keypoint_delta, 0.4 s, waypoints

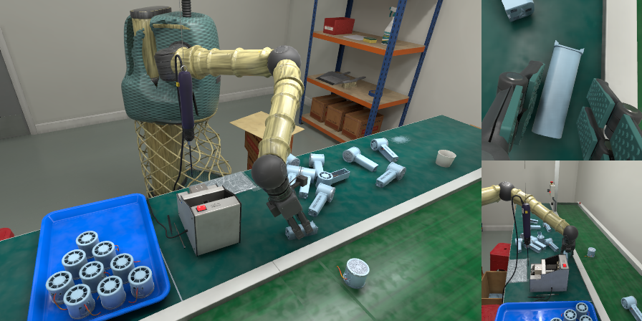R 184 626 678, 45 88 15, 30 1 -95, 44. Camera 672, 1 52 85, 100 -2 0

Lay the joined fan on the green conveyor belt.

R506475451530486520525483450
